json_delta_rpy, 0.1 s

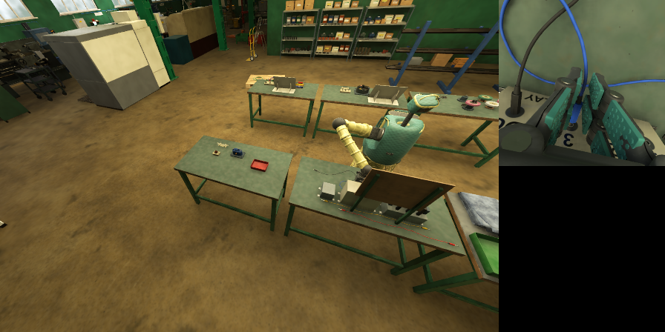R 703 -231 927, 6 1 -100, -12 99 0, 12. Base. Camera 1987 -592 2300, -58 -37 -73, -47 88 -6

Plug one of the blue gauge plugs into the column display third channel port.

{"arm": {"position": {"x": 2.9, "y": 0.0, "z": 0.0}, "grip": 0.00}}
